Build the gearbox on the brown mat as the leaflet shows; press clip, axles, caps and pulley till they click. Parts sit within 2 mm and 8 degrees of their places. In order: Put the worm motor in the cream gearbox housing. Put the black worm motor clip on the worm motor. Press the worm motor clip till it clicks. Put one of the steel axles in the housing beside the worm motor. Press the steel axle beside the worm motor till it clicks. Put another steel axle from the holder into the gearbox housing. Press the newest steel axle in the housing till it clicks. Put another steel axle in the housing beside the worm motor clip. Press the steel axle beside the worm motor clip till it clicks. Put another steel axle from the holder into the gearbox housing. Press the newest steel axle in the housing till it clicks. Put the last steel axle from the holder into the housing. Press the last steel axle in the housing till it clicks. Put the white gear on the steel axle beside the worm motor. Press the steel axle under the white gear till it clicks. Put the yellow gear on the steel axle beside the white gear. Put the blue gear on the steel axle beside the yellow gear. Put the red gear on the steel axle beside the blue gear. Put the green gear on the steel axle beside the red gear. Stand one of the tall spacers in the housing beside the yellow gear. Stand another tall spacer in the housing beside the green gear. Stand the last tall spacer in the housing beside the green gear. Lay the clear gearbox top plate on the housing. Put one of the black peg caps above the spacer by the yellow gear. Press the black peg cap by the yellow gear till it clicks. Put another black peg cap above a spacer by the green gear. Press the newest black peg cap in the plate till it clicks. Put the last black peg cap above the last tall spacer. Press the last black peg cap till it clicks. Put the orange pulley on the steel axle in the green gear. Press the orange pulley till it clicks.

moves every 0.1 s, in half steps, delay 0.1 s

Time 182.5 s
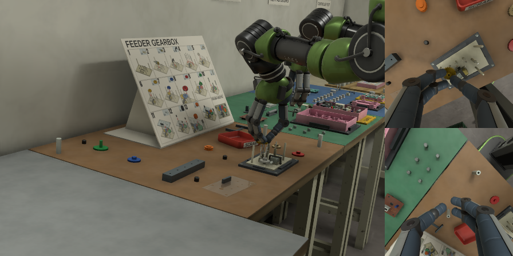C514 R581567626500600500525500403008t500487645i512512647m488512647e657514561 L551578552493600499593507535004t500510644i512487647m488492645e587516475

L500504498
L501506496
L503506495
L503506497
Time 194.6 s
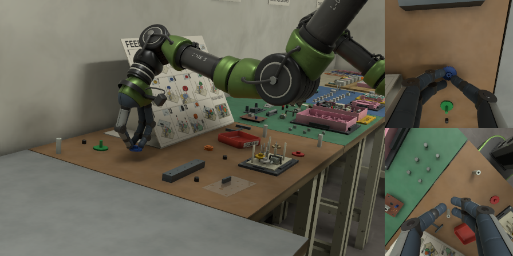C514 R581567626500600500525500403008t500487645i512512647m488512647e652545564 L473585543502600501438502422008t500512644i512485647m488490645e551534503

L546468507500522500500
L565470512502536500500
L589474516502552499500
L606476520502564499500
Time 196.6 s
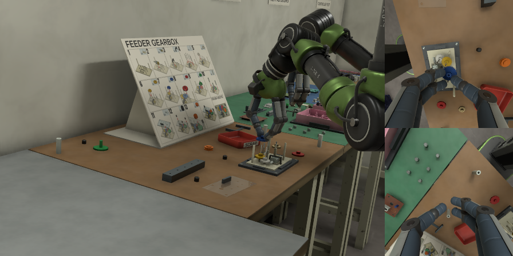C514 R581567626500600500525500403008t500487645i512512647m488512647e651545564 L552577559503600496427505568008t500512644i512485647m488490645e588546470

hold
L500498498500500498500
L500498498
hold
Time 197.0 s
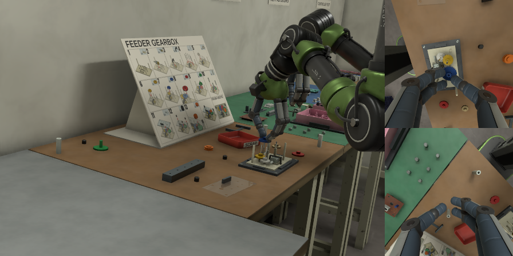C514 R581567626500600500525500403008t500487645i512512647m488512647e651545564 L553577559503600496429505570008t500512644i512485647m488490645e588546470

hold
L500500498
L499502498
L500504498
L500506498
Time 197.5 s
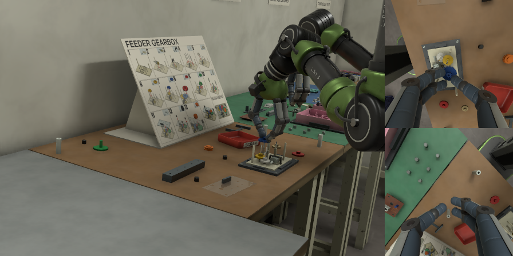C514 R581567626500600500525500403008t500487645i512512647m488512647e651545564 L553578559504600496429506570008t500512644i512485647m488490645e588546470

L504506501
L504506501
L502508500
L500510498502500500500
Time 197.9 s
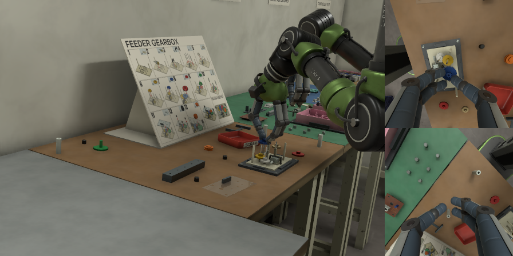C514 R581567626500600500525500403008t500487645i512512647m488512647e651545564 L553579559504600496429506570008t500512644i512485647m488490645e588546470

hold
hold
hold
hold
L502508499
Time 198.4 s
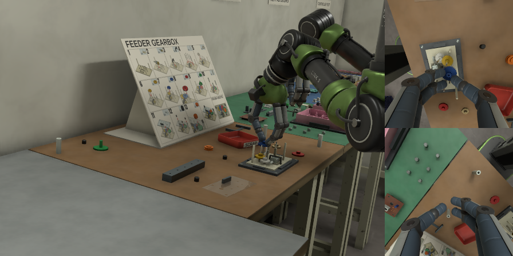C514 R581567626500600500525500403008t500487645i512512647m488512647e651545564 L553580559504600497429505570008t500512644i512485647m488490645e589546469

L502518499
L502526499
L500526498
L500522498
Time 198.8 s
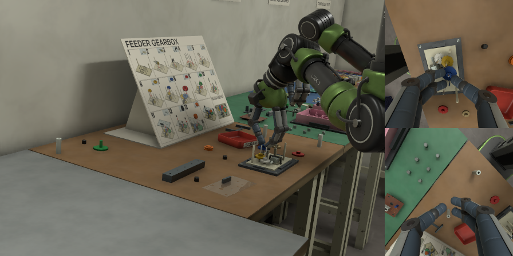C514 R581567626500600500525500403008t500487645i512512647m488512647e651545564 L553583559504600497429505570008t500512644i512485647m488490645e589546468

L500514498
hold
hold
hold
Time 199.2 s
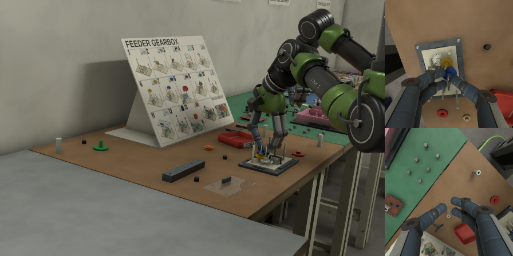C514 R581567626500600500525500403008t500487645i512512647m488512647e651545564 L553586559504600497429505570008t500512644i512485647m488490645e589545468

hold
Lt500499500i500504499m500499501
Lt500502500i500501499m500496501
Lt500505501i500499500m500494502
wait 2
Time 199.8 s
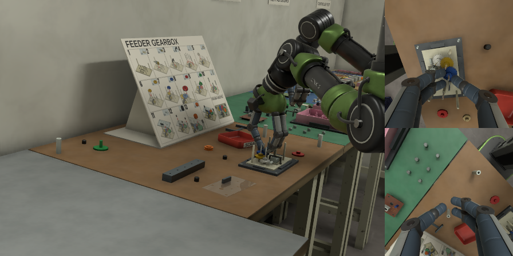C514 R581567626500600500525500403008t500487645i512512647m488512647e651545564 L553586559504600497429505570011t500514645i512485646m488487646e589545468

hold
L502494500m500499500
L502486500
L502472500
